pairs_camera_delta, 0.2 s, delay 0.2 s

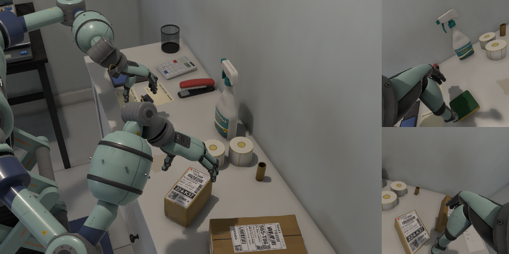R -4 102 1036, 0 69 72, 100 6 -5, 96, tips 15 -12 123, 21 106 124, 4 106 125, -13 107 122. L -166 -108 1391, -1 74 68, -86 34 -39, 84, tips 15 3 124, 21 -96 125, 4 -96 126, -12 -97 121. Camera 1012, 2 -74 -68

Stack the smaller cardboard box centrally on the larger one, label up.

R: position x=+0 y=-3 z=+54 rotation rx=+2.3 ry=+12.6 rz=+11.6 | L: position x=-14 y=-55 z=-42 rotation rx=+0.1 ry=-0.2 rz=+0.2 grip=+1 thumb thumb_x=+0 thumb_y=+1 thumb_z=+0 index index_x=+0 index_y=+0 index_z=+0 middle middle_x=+0 middle_y=+0 middle_z=+0 ring ring_x=+0 ring_y=-1 ring_z=+0
